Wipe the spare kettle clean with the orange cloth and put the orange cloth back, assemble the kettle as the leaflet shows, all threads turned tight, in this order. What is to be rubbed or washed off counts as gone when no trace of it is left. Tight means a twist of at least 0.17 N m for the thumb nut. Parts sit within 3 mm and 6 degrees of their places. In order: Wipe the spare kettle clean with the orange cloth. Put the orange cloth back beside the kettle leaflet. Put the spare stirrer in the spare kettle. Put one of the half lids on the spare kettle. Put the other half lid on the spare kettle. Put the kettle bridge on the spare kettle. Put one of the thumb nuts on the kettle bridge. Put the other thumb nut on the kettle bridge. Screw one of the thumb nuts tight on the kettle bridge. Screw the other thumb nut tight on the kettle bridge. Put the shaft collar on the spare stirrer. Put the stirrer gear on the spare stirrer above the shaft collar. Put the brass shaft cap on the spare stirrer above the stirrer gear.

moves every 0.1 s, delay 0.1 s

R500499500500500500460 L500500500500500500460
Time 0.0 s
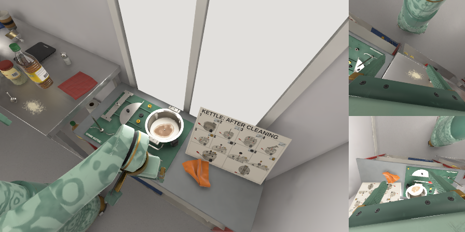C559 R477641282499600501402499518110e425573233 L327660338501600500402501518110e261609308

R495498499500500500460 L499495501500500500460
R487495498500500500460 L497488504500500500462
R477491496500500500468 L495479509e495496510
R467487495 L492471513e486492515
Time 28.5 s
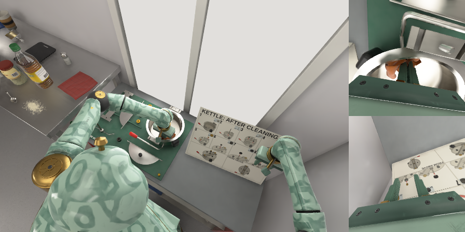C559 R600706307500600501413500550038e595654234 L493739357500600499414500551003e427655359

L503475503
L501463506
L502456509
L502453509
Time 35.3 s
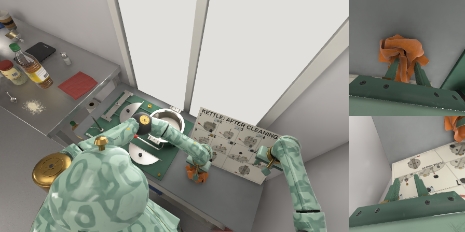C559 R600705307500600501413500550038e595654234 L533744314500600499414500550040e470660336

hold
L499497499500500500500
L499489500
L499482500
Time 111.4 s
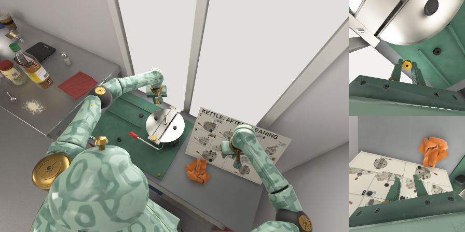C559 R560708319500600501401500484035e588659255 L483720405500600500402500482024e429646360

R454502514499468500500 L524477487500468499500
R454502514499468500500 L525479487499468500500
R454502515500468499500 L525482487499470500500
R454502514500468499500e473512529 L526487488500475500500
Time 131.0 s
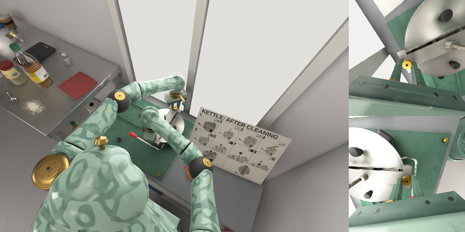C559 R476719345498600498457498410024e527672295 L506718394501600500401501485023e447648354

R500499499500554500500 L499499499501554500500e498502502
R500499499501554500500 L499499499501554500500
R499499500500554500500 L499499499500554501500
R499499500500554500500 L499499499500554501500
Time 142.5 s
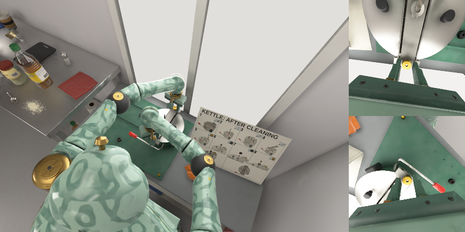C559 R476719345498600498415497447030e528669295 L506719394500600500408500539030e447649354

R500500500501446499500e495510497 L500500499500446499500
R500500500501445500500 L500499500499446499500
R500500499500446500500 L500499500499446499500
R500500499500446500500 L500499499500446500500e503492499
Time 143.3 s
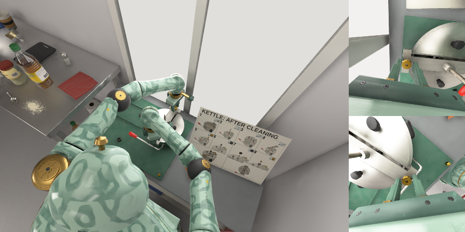C559 R475719345498600498531499405030e526674294 L506719394500600500440500420030e448645353

hold
hold
R499500500
R499500500501500499487 L500499499500500500487
R499500499
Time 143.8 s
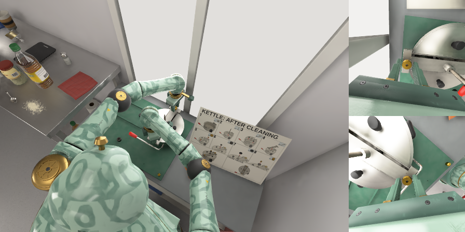C559 R475720345498600498531499405024e526674294 L506719394500600500440500420024e448645353

R500500500500500500500
hold
R500500499500504500492 L500499499500504500492
R500499500500524500500 L500499499500523500500
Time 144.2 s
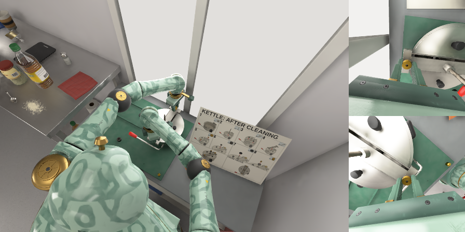C559 R475720345498600498529499404024e526674294 L506719394500600500438500422024e448646353

R500499500500544500500 L500499499500543500500
R499499500500553500500 L500499499500553500500
R499499500500554500500e502496501 L500499499500554500500
R499499500500555500500 L500499499500554500500
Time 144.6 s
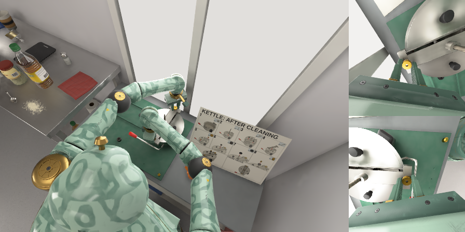C559 R475720345498600498456498410024e527672295 L506719394500600500401500483024e447648354

R499499500500555500500 L500499499500555500500e499502500
R499499500501555500500 L500499499500555500500
R499499500501554500500 L500499499500554500500
R499499500500554500500 L500499499500554500500
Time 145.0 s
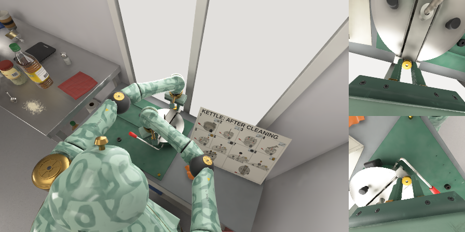C559 R475720345498600499404498472024e528669296 L506719394501600500422500562024e446650354

R499499500500555500500 L499499499501554500500
R499499500501555500500 L499499499501554500500
R499499500501554500500 L499499499500554501500e501502499
R499499500500554500500 L500499499500554501500
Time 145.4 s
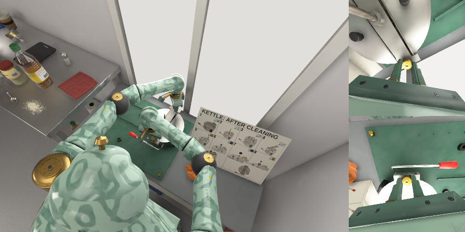C559 R475720345498600498420500560024e529665297 L506719394501600500504500600024e446652354

R499498500500551500500 L500499499500551501500
R499498500500532500500 L499499499500531500500
R499498500501511500510 L499499500500510500510
R499498500501502500507 L499499500500502500507
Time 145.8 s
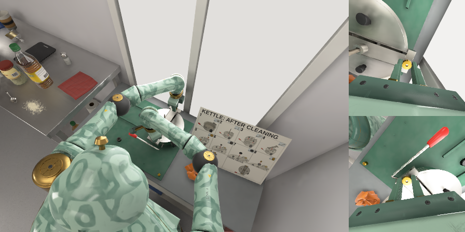C559 R475720345498600499449500586032e530662297 L506719394500600500541500591034e446653354

hold
hold
R500500499500496500500 L500499499500496500500
R500500499500477500500e499508498 L500499499500476500500
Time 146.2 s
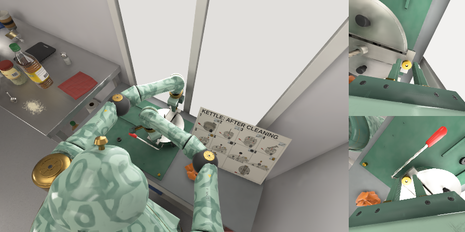C559 R475720345498600499447500585031e530662297 L506719394500600500539500592031e446653354

R500500499500456500500 L500499500500456500500
R500500499500447500500 L500499500500448500500
R500500499500446500500 L500499499500446500500e500493501
R500499500500446500500 L500499499500446500500
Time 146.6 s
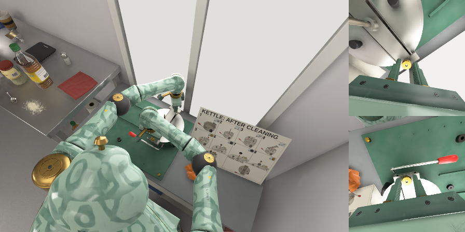C559 R475720345498600499404498527031e529666296 L506719394500600500467500594031e446651354

R500500500500446499500 L500499499500446500500
R500500499500446499500 L500500499500446499500
R499500499500446500500 L499500499500446499500e501493501
R499499499500446500500 L500499500500446499500
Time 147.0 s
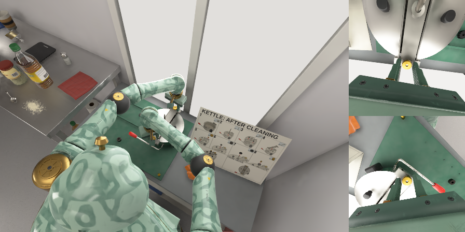C559 R475720345498600498415497447031e528670296 L506719394500600500408500539031e446649354

R500499499500446500500e495509497 L500498500500446500500
R500500499500446500500 L500499499499446500500
R500500500500446500500 L500499500500446499500
R500500500500446500500 L500500500500446499500
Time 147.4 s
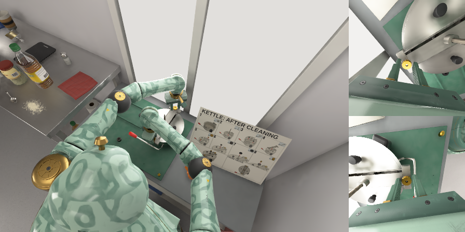C559 R475720345498600498482498402031e526673294 L506719394500600500409500458031e447647354

R500500500501450500500 L499500499500450500500
R500500499501470500500 L499499499500469500500e502494500
R500499499500490499500
hold
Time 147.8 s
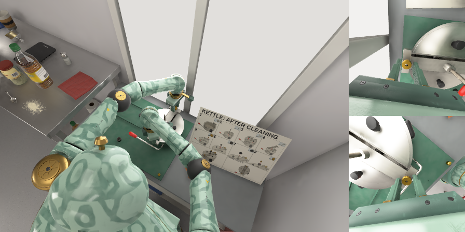C559 R475720345498600498530499405031e526674294 L506719394500600500440501420031e448645354

hold
L500500499500500500500
R500500500500500500487 L500500499500500500487
hold
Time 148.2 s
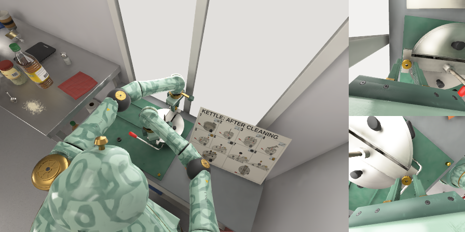C559 R475720345498600498530499405024e525674294 L506719394500600500440501420024e448645354

L500499499
hold
R500499499501513500492 L500499499500512500492
R500499499501535500500 L500499499500535500500
R500499499500549500500e502497501 L500499499500550500500
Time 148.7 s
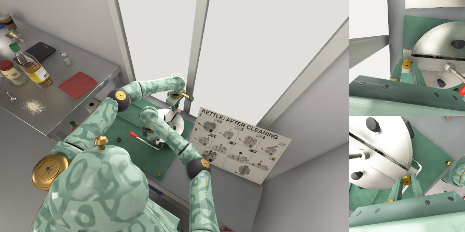C559 R475720345499600499505499400024e526673294 L506719394500600500422501438024e447646354

R500499500500553501500 L500499499500553500500
R499499500500554500500 L500499499500553500500
R500499500500555500500 L500499499500554500500
R500499500500554500500 L500499499500555500500e500502500
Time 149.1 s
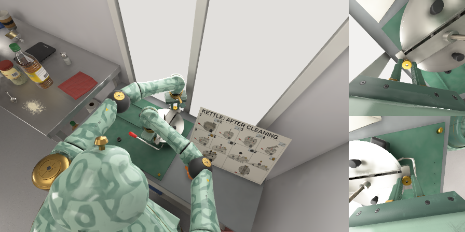C559 R475720345499600498438498422024e527671295 L506719394501600500400501505024e446649354

R500499500500554500500 L500499499500554501500
R500499500501554500500 L499499499501554501500
R500499500501554500500 L499499499500554500500
R500499500500554500500 L500499500500554500500
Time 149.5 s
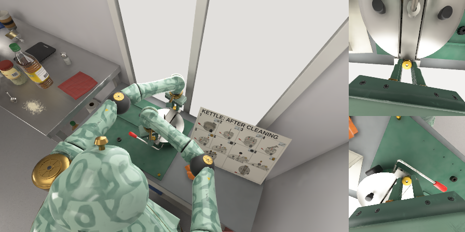C559 R475720345498600499400498493024e529667296 L506719394501600500437500577023e446651354

R500498500500554500500 L500499500500554501500
R500498500500555500500e502494502 L500499500501554500500e500501500
R500498500500555500500 L500499500501554500500
R499498500500542500500 L499499500501542500500
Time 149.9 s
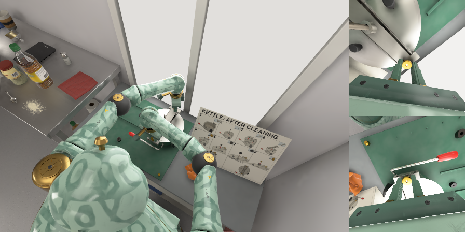C559 R475720345498600498428500569024e530664297 L506719394501600500514500599023e446653354

R500498500501519500500 L500499500501520500500
R500498500501504500510 L500499500500505500510
R500498500500500500507 L500499500500500500507
hold
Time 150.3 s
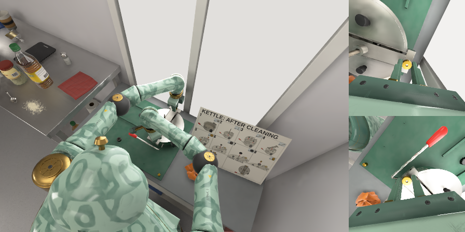C559 R475720345498600499450500586032e530663297 L506719394501600500541500591033e446653354

L500499499
R499500499500488500500 L500499499500488500500
R499500499500466500500 L500499499500465500500
R500500499500450500500 L500499499500450500500
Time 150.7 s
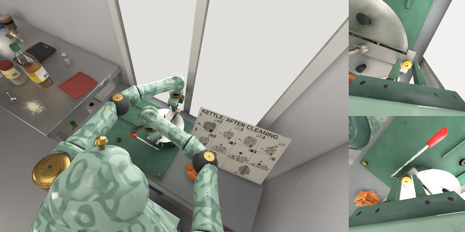C559 R475720345498600498437500578031e530664297 L506719394501600500527500596030e446653354

R500500499500446500500 L499499500500446500500
R500500499500446500500 L499500500500446500500e501493501
R500499500501446500500 L500500499500446500500
R500500500501446500500 L501499499500446499500
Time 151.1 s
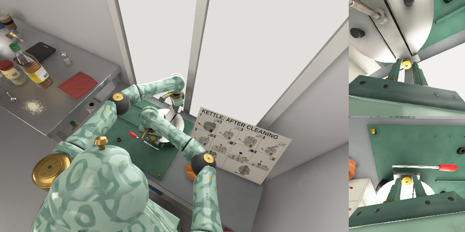C559 R475720345498600498400498507031e529668296 L506719394500600500448500585030e446650354

R500500499500446499500e495509497 L500499499500446499500
R499500499500446499500 L499499500499446500500
R499499499500446500500 L499499499499446500500
R500500499500446500500 L500499499500446500500e500493499
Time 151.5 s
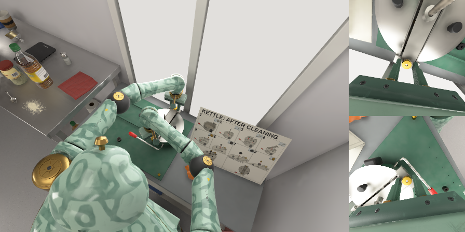C559 R475720345498600498428497431031e527671295 L506719394500600500402500519030e447649354

R500500500500446500500 L500499500500446499500
R500500500500446500500 L500499500500446499500
R500499499500446500500 L500499500500446500500
R500499499501458500500e497508497 L500499499500458500500
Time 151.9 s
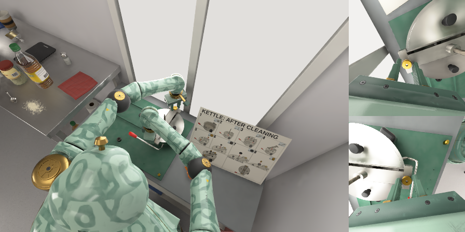C559 R475720345498600498513498401031e526673294 L506719394500600500427500432030e448647354

R500500499501480500500 L500500499500480500500
hold
hold
hold
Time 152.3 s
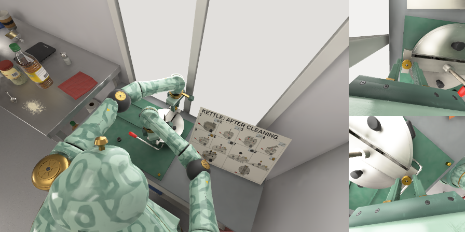C559 R475720345498600499530500405031e525675294 L506719394500600500440500420030e448646354

hold
R499499500 L499499500
R499499500500500500482 L499500500500500500482
hold
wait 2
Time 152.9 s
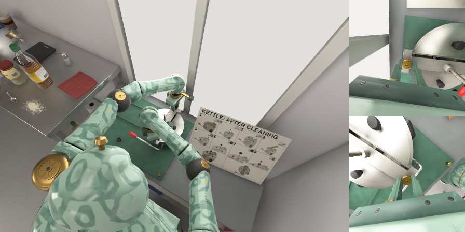C559 R475720345498600499530499405024e525675294 L506719394500600500440500420024e448646354

R500500500500504500500 L499500499500504500500
R500500500500522500500 L499500499500522500500e499498500
R500500500500542500500 L499500499500542500500
R500499500500550500500 L500500499500550500500
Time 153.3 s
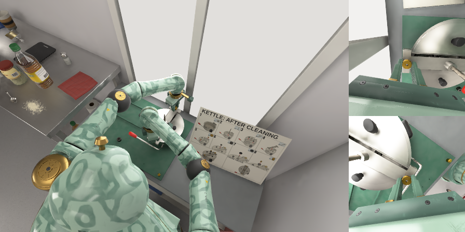C559 R475720345498600499507499400024e526674294 L506719394500600500423500436024e448647354

R500499500500550500500 L499500499500550500500
R500499500500548500500 L499499499501549500500
R500499500500547500500 L499499499500548500500
R500499499500546500500 L499499499500547501500
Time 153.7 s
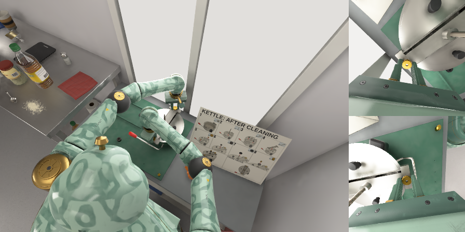C559 R475720345498600499437498423024e527671295 L506719394501600501400501507024e446649354

R500499499500545500500 L499499499500546501500e500501499
R499499499500544500500 L498499499500544501500
R499499499500542500500 L498499499500542501500
R499499499500540500500 L498499499501541501500
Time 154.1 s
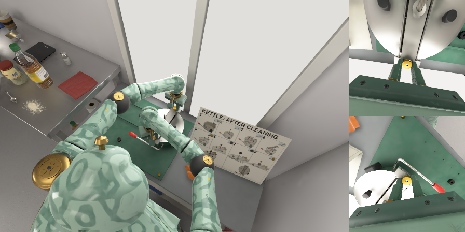C559 R475720345498600499401498488024e528668296 L506719394501600500433501574024e446651354

R499499499500539500500 L498499499501539500500
R499499499500537500500 L498499499500537501500
R499499499500535500500e500497501 L498499499500536501500
R499499499500533500500 L498499499500534501500
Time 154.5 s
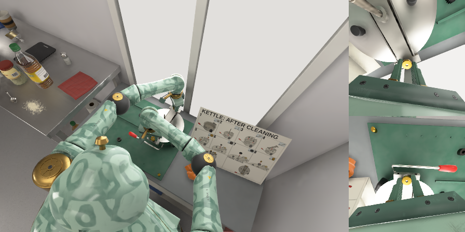C559 R475720345498600499407499538024e529666297 L506719394501600500477500597024e446652354

R498499500500531500500 L498499500501532501500
R499499500500529501500 L499499500501528500500
R499499500500526501500 L499499500500525500500e499499501
R499499500500521500500 L500499500500521500500
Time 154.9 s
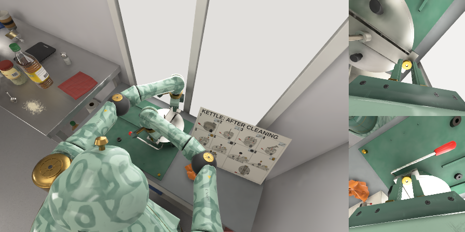C559 R475720345498600498437500577024e530664297 L506719394500600500526500596024e445653354

R499499500500516500500 L500500500500517500500
R499499500500510500500 L500500499500510500500
hold
hold
